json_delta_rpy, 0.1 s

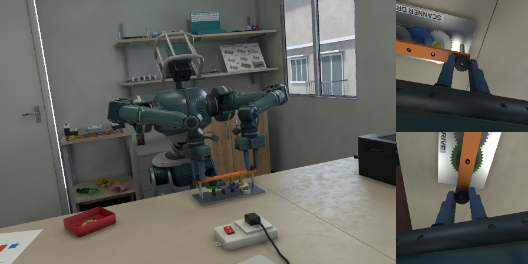R 504 -89 848, 0 0 -100, 92 39 0, 23. L 504 131 849, 0 0 -100, 1 100 0, 25. Base. Camera 1726 -459 1233, -94 29 -17, 31 94 -10

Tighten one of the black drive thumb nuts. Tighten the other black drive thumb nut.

{"right": {"position": {"x": 0.0, "y": -0.1, "z": 0.0}, "rotation": {"roll": 0.3, "pitch": 0.2, "yaw": -3.4}, "grip": 0.17}, "left": {"position": {"x": 0.1, "y": -0.4, "z": -0.1}, "rotation": {"roll": -0.1, "pitch": 0.0, "yaw": -3.3}, "grip": 0.17}}
